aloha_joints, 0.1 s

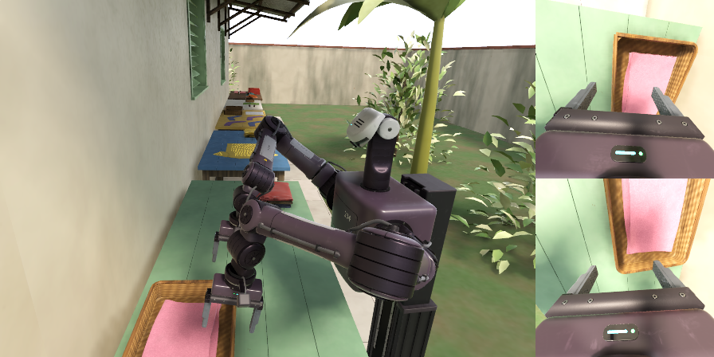R joints 130 26 -113 115 -71 20 92, 446 -81 1028, 17 -2 -99, 98 -10 17, 101. L joints 131 43 -119 116 -73 17 64, 472 178 1028, 18 -2 -98, 98 -10 18, 101. Torso joints 699. Base. Camera 501 799 1625, -16 -92 -35, -99 16 3
[2.291, 0.752, -2.077, 2.023, -1.273, 0.294, 1.119, 0.92, 2.262, 0.454, -1.975, 2.007, -1.245, 0.346, 1.608, 0.92, 0.699, 0.000, 0.000, 0.000]

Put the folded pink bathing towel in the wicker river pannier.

[2.390, 0.774, -2.099, 2.092, -1.280, 0.356, 1.154, 0.97, 2.337, 0.460, -1.960, 2.064, -1.243, 0.409, 1.661, 0.98, 0.700, 0.000, 0.000, 0.000]
